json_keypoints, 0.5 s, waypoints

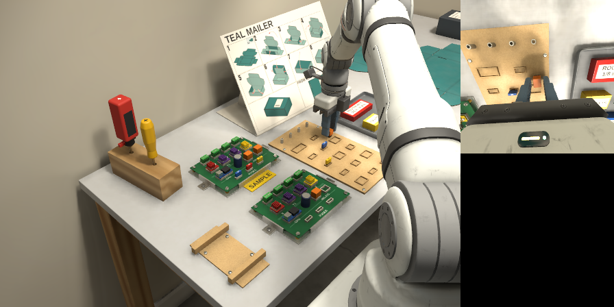R 533 -500 24, 0 0 -100, 2 -100 0, 25. Base. Camera -37 409 715, 59 -55 -59, -70 -71 -4
{"arm": {"points": [532.4, -500.9, 144.0, 532.1, -478.1, 24.1, 533.0, -522.8, 23.9]}, "base": [0.0, 0.0, 0.000]}

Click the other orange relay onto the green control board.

{"arm": {"points": [532.8, -500.9, 142.6, 532.9, -490.5, 22.6, 533.3, -510.5, 22.6]}}
